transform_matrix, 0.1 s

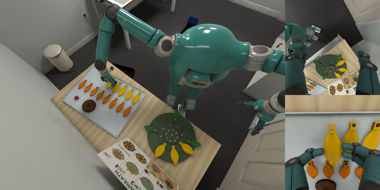R 197 -617 817, 0 -1 -100, 27 96 -1, 40, tips 0 -28 129, 12 28 130, -12 29 130. L 359 223 1059, 0 1 -100, 93 36 0, 126, tips 0 75 145, 12 -74 147, -12 -74 147. Base. Camera 640 -198 1711, -40 -14 -90, -24 97 -5
right matrix: -0.963 0.269 -0.001 0.197 0.269 0.963 -0.009 -0.617 -0.001 -0.009 -1.000 0.817; gripper: 0.040; thumb: 0.000 -0.028 0.129; index: 0.012 0.028 0.130; middle: -0.012 0.029 0.130
left matrix: -0.365 0.931 -0.004 0.359 0.931 0.365 0.009 0.223 0.010 0.000 -1.000 1.059; gripper: 0.126; thumb: 0.000 0.075 0.145; index: 0.012 -0.074 0.147; middle: -0.012 -0.074 0.147
base: 0.000 0.000 0.000

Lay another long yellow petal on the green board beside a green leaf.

right matrix: -0.993 0.122 -0.004 0.219 0.122 0.993 -0.001 -0.568 0.004 -0.001 -1.000 0.834; gripper: 0.025; thumb: 0.000 -0.024 0.128; index: 0.012 0.026 0.130; middle: -0.012 0.026 0.129
